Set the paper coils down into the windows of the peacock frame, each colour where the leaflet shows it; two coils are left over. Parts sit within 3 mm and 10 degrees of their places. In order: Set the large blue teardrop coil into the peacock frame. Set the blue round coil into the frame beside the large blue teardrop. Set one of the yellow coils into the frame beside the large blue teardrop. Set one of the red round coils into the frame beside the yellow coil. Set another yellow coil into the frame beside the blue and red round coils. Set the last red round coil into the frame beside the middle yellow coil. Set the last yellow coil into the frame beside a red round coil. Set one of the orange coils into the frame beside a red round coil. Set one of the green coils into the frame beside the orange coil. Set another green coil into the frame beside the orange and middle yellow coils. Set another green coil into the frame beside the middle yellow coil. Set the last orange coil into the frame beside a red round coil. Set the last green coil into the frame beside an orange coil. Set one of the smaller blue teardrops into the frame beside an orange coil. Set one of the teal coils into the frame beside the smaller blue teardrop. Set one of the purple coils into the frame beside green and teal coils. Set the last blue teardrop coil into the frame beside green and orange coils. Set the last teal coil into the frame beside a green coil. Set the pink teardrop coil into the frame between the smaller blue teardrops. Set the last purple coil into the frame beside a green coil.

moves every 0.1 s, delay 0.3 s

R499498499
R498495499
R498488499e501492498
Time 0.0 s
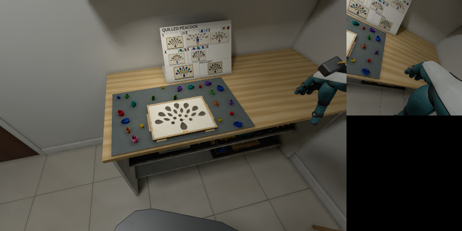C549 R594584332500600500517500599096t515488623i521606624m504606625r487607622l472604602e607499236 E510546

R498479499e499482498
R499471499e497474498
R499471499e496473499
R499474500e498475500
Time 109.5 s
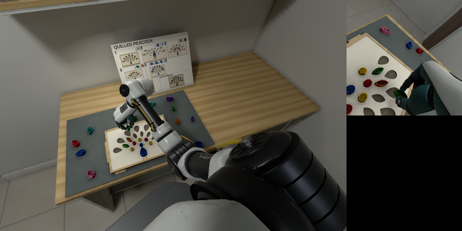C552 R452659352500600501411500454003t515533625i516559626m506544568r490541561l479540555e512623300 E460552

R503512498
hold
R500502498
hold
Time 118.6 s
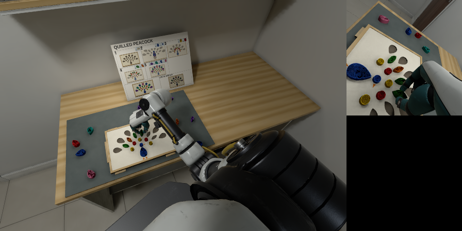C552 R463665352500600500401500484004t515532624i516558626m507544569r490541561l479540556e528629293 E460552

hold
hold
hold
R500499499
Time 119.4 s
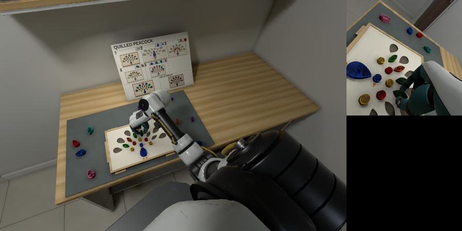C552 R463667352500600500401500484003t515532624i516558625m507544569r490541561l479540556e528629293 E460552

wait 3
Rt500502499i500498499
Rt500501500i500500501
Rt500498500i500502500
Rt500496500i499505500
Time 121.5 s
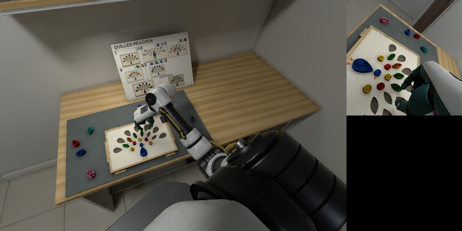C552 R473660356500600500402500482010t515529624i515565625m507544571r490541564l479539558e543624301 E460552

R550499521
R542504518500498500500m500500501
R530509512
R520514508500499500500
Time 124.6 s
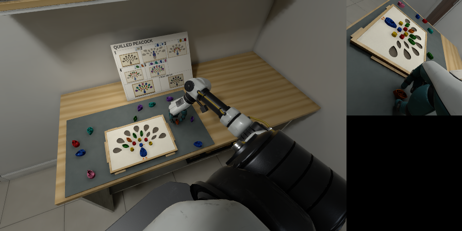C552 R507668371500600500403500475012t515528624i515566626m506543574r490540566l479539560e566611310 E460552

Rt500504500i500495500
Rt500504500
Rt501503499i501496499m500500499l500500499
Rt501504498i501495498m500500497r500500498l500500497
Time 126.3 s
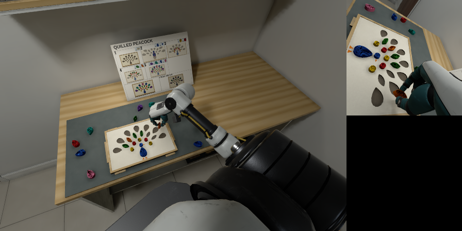C552 R480659356500600499401500516003t515533625i516559626m506544569r490541561l479540555e549627291 E460552

R495513496500502500500
R499510499
hold
hold
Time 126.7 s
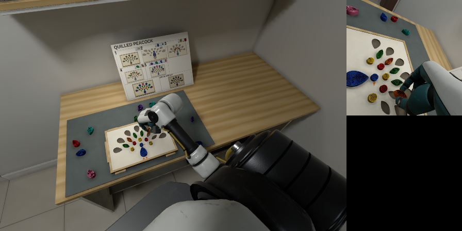C552 R472662352500600500404500529003t515533625i516559626m506544569r490541561l479540555e539631283 E460552

R499499499
hold
hold
hold
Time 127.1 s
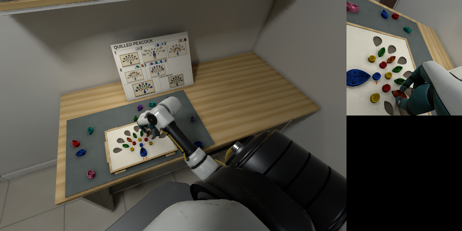C552 R472664351500600500404500529003t515533625i516559626m506544569r490541561l479540555e539631282 E460552

hold
R499500500
R498501500500499500500
R498502500
R499502500
R499503499
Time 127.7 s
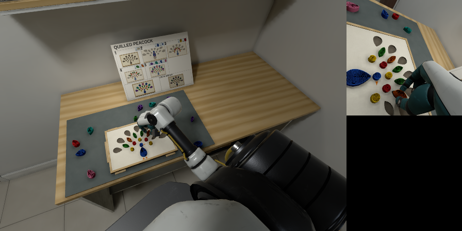C552 R472665352500600500404500529003t515533625i516559626m506544569r490541561l479540555e539631283 E460552

R500504499
hold
hold
R499499499
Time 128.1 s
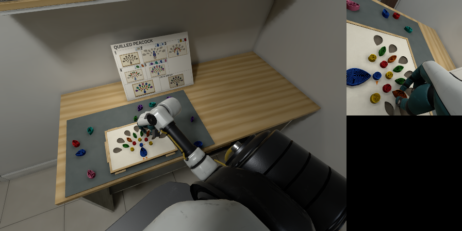C552 R471666352500600500404500528003t515533625i516559626m506544569r490541561l479540555e538631282 E460552

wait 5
R500499500t500504499i500497499
Rt500501500i500499500
Rt500498500i500502500
Rt500496500i500504500
Rt500495500i499507500m500500501r500500501
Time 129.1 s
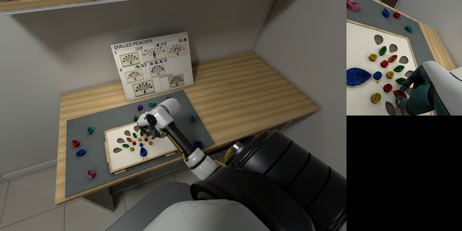C552 R471667352500600500404500528004t515533625i516559626m506544569r490541561l479540555e539631282 E460552

Ri499506500m500500502r500500502l500500502
Rt500497499i499505499m500499503r500499503
Rm500499503r500500502
R499497499i500501500m500500502r499500502l500500502
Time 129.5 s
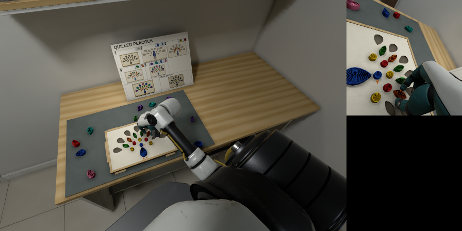C552 R471667352500600500404500528011t515528625i515564626m506544570r491541562l479540556e539631282 E460552

R499490499t500502500i500499500m500500502r499500502
R498484501l500499501
R493483508500499499500i500498500m500500502r500500501l500499501
R484486519500498499500
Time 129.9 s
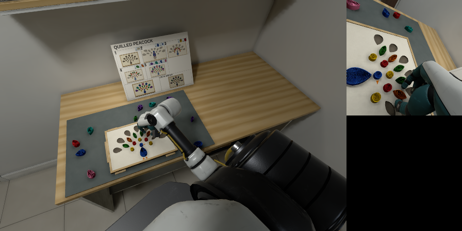C552 R471666352500600500404500528013t515527624i515567625m506543573r490540565l479540558e539631283 E460552

R471490535500497500500
R464494544500496500500
R463498545500495500500
R470503536501496500500
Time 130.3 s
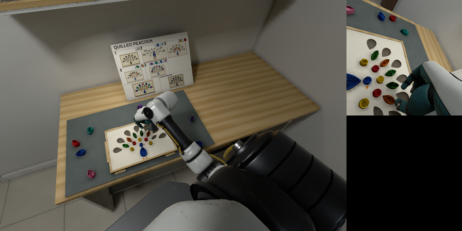C552 R466661359500600500403500526010t515529624i515565625m506543574r490540566l478539559e531630290 E460552

R479509524501497500500
R489513513
R496509505
hold
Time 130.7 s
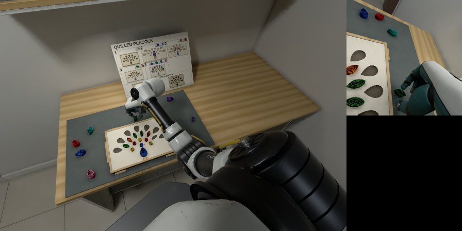C552 R454662374501600499402501521010t515529624i515565625m506543574r490540566l478539559e517623303 E460552

hold
hold
R499499498500501500500t500498500i500502500
R498501498500502500500
R499505498
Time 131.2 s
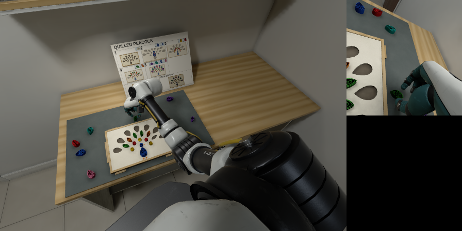C552 R453665375501600500402501520010t515529624i515565625m506543574r490540566l478539559e515622304 E460552

R500508498
R500508499
R500505499
hold
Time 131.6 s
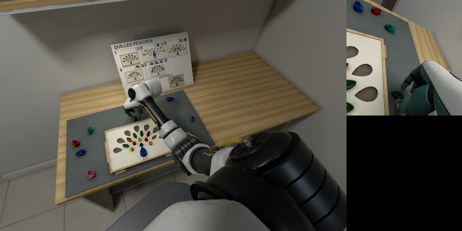C552 R453667375501600500402501522013t515527624i515567625m506543575r490540566l478539559e515622303 E460552

hold
hold
hold
hold
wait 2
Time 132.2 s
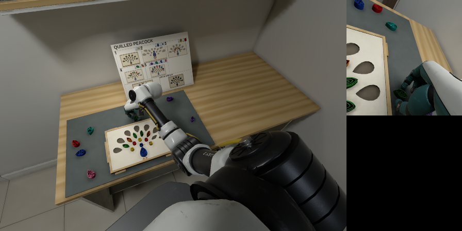C552 R453669375501600500402501522013t515527624i515566625m506543575r490540566l478539559e515622303 E460552

hold
Rt500504500i500496500
hold
Rt500504500i500495500
Rt500504500i500495500
Ri500495500
Rt500503500i501495500
Rt500501499i500498499
Rt500503499i500496498m500500498r500500498l501500498
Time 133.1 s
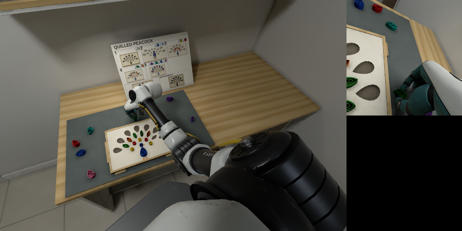C552 R453669375501600500402501522005t515532624i515561626m506543575r490540566l478539559e515622303 E460552

R500494498t500504499m500500497r500500497
R500486498t501506499i501495499m500500497l501500497
R503479496501502500500m500500497r500500497
R509476490500505500500m500500497r500501498l500501498
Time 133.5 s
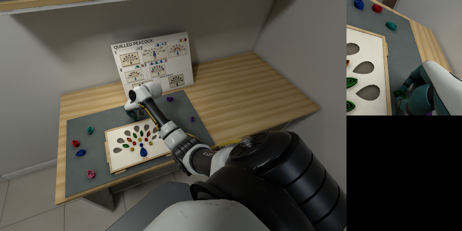C552 R453669375501600500402501522004t515532624i516559625m506543574r490540565l479539558e515622303 E460552

R518480480500510500500t500504499r500501498
R529487469500515500500
R537494459500520500500
R543496453500523500500
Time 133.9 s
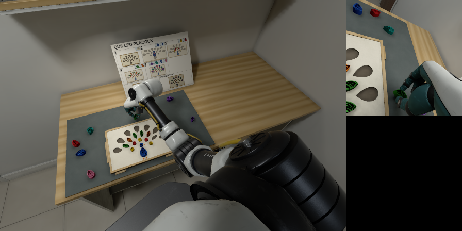C552 R455661373500600500403500526003t515533624i516559626m507544570r490541562l479540556e519625300 E460552

R541497454500523500500
R535499461500520500500
R526503471499515500500
R516509482499509500500
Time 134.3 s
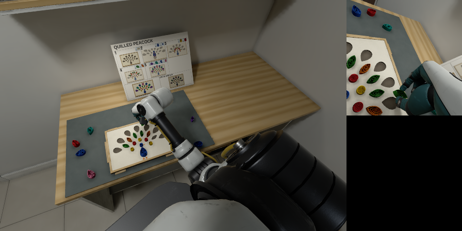C552 R469659358500600501414500551003t515533624i516559626m507543569r490541561l479540555e534632280 E460552

R508513491500505499500
R503514496500502499500
R500509498
R499504499
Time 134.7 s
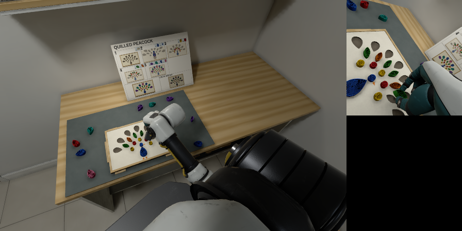C552 R479661348499600500425499566003t515533624i516559626m507543569r490541561l479540555e540633269 E460552

hold
hold
hold
hold
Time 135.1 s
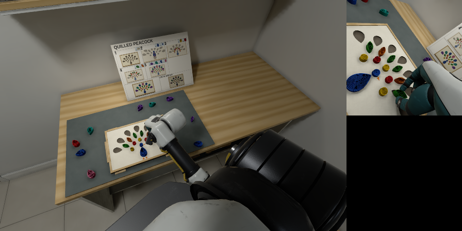C552 R479664347500600500425500567003t515533624i516559626m507543569r490541561l479540555e540633267 E460552

hold
R498499500
hold
hold
R499499500
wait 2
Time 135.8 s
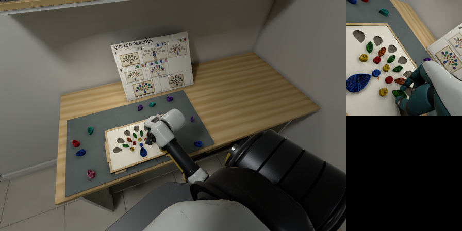C552 R479665348500600500425500567003t515533624i516559626m507543569r490541561l479540555e539633267 E460552

R499499500
R498500501
R498502501
R498502500
R499503499
R499503499
R500503499t501504499i500496499m500500499
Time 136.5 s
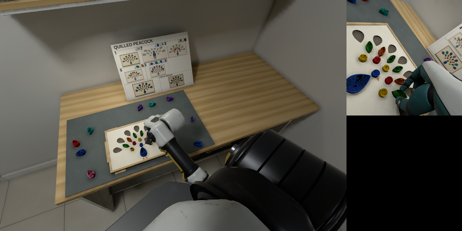C552 R479665348500600500425500567003t515533624i516559626m507543569r490541561l479540555e539633268 E460552

hold
hold
hold
R499500500i501497499
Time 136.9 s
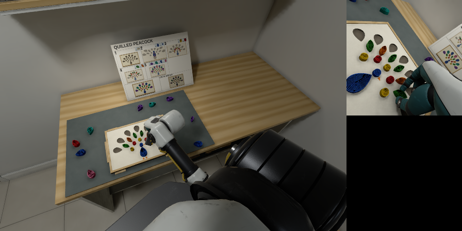C552 R479667348500600500425500567004t516533624i516559626m507544569r490541561l479540555e539633267 E460552

Rt500501500i500499500
Rt500499500i500501500
Rt500497500i499504500
Rt500496500i499505500
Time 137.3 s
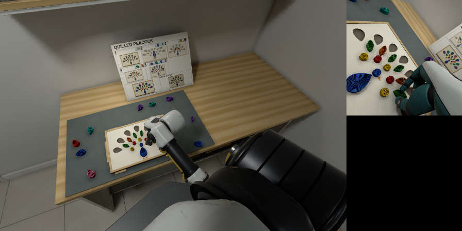C552 R479667348500600500425500567004t516532624i516559626m507544568r490541561l479540555e539633267 E460552

hold
hold
Rt500498500i499504501
R499498500
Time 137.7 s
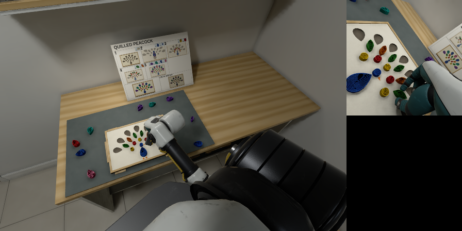C552 R479667348500600500425500567008t516529624i515561625m507544568r490541561l479540555e539633267 E460552

R499493500i499504501
R500486500t500501500i499504500
R505483499500503500500m500500502r500500502l500500501
R514483497500507500500i500500499m500499503l500499502
R527488494500513500500i500499500m500499503r500499503l500499503
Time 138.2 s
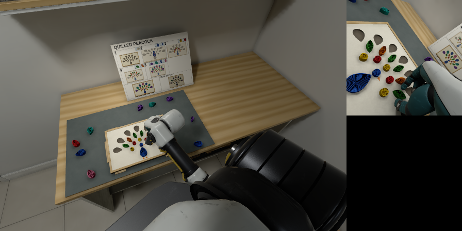C552 R479665348500600500425500567012t515528624i515565626m507544568r490541561l479540555e539633268 E460552

R539491493500519500500m500500502r500500502
R548494491500524500500m500500502r500500502l500500502
R553495491500526500500r500500502
R556496490500528500500m499501502
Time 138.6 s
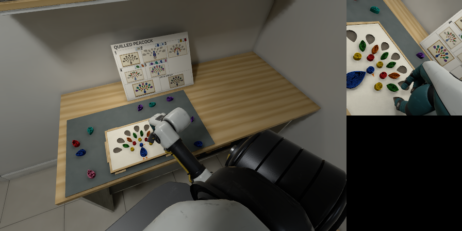C552 R489660346500600500437500578010t516529624i515565626m507543571r490540564l478539558e548632265 E460552

R556497490500528499500
R554499491500528499500
R551501492500526499500
R544504493500523500500
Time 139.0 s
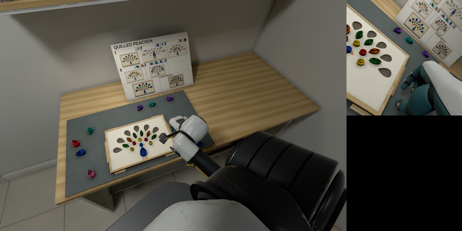C552 R510658343500600500469500595010t515529624i515565626m506543574r490540566l478540559e571623261 E460552

R535507494500518500500
R523513496500513499500
R513515498500508499500
R505512499
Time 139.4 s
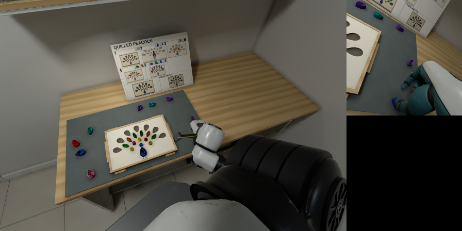C552 R528660340499600500500500600010t515529624i515565626m506544574r490540566l478540559e590609263 E460552

hold
hold
hold
hold
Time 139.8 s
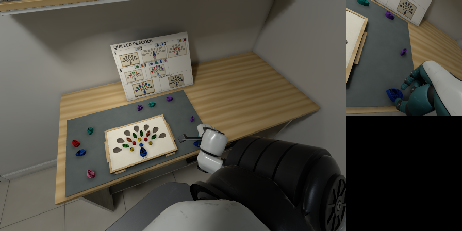C552 R532665340500600500507500600010t515529624i515565626m506544574r490540566l478540559e590609261 E460552

hold
hold
R497499500
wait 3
R498500500500501500500t500493500i500507500
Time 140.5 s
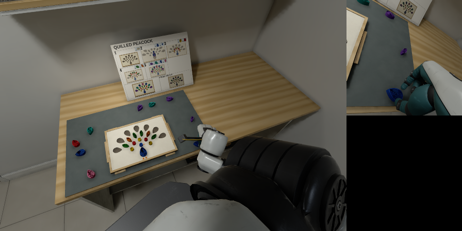C552 R532665339500600500507500600010t515529624i515565626m506544574r490540566l478540559e590609261 E460552

R498500499500502500500
R498500499
R498500499
R498504500
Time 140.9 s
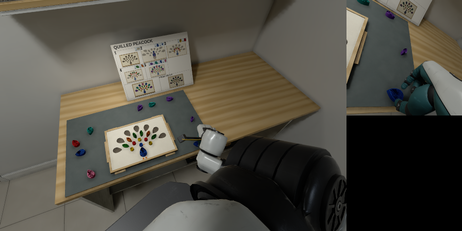C552 R532665339500600500508500600018t515524624i515570626m506544574r490540566l478540559e589610260 E460552

R499508500
R499509500
R499506500
hold
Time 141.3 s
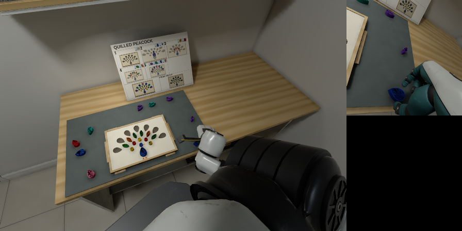C552 R531667339500600500509500600021t515522624i515572626m506544574r490540566l478540559e587612258 E460552

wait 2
Rt500505500i500494500
hold
Rt500505500i500494500
Rt499504500i500493500
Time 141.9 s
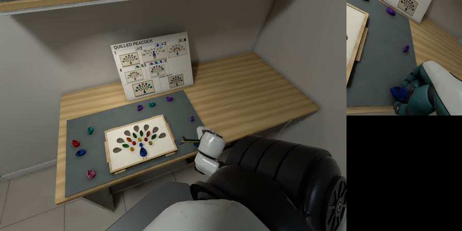C552 R532669339500600500509500600021t515522624i515572626m506544574r490540566l478540559e586612258 E460552

Rt499504500i500493500
Rt500501500i500496499
Rt501504499i501495498m500500498r500500498l501500499
Rm500500497r500500497l501500498
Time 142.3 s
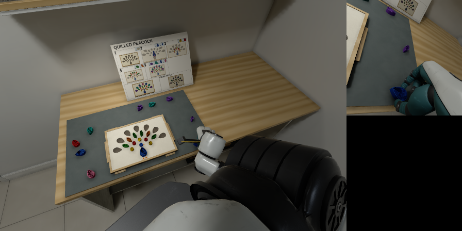C552 R532669339500600500509500600012t515527625i515565626m506544574r490540566l478540559e586612258 E460552

R498495500t501508499i501494499
R498487500m500500497r500500497l500500498
R495479501500498500500
R489476503500493500500
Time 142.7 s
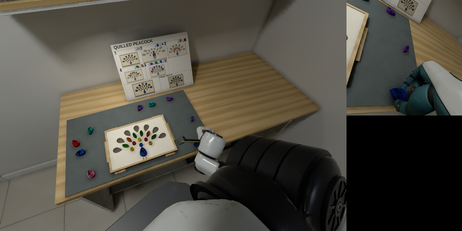C552 R532668339500600500509500600012t515526625i516563626m506544572r490540564l479540558e586612258 E460552

R479479508500485500500t500506498m500500498r500501499l500501499
R466485513500477500500
R455491516500469500500
R447494518500464500500
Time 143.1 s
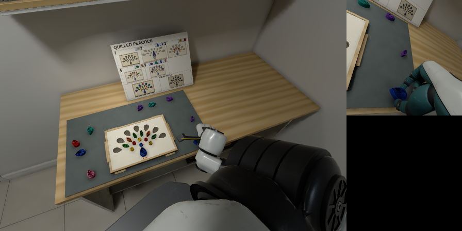C552 R529661340500600500503500600011t515527625i516564626m506544570r490540562l479540556e590609264 E460552

R444495520500461500500
R443496521500460500500
R443497521500460500500
R443498520500460500500
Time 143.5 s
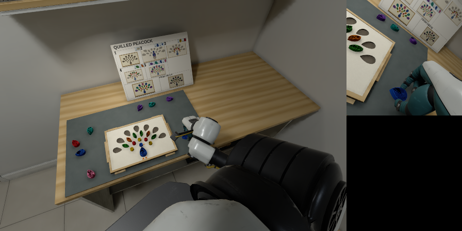C552 R512658346500600500461500592012t515527624i516564626m506544568r490541561l478541555e579618271 E460552

R444499520500460500500
R445500520500461501500
R451501517500465501500
R458502514500470501500
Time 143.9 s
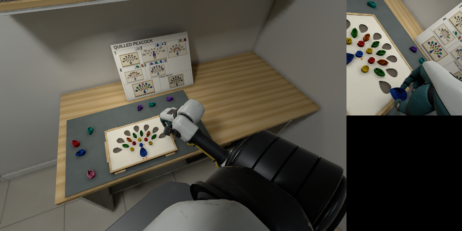C552 R490657354501600500419501558012t515527624i516564626m506544568r490541561l478541555e558627285 E460552

R469505510500478500500
R481510506500486500500t501506499
R490513502500493500500
R497513500
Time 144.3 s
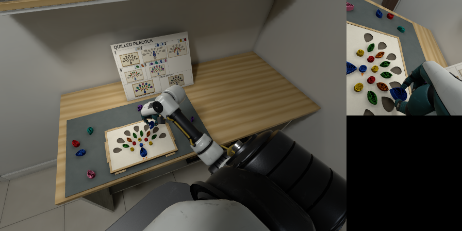C552 R472659361500600500401500517011t515527624i516564626m506544568r490541561l478541555e538627296 E460552

R499509499
hold
hold
hold
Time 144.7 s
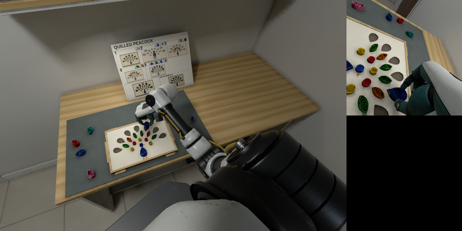C552 R469664362501600500400501508012t515527625i516564626m506544568r490541561l478541555e534627297 E460552

hold
hold
hold
R501498499
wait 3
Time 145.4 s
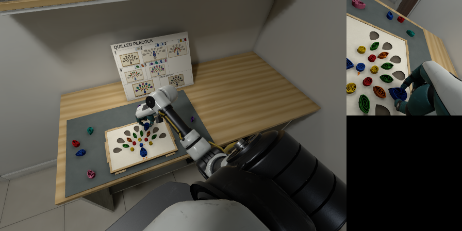C552 R469665362500600500400500508012t515527625i516564626m506544568r490541561l478541555e534627296 E460552

hold
R498499498
R496500498
R496501498
R498502499
R500503499
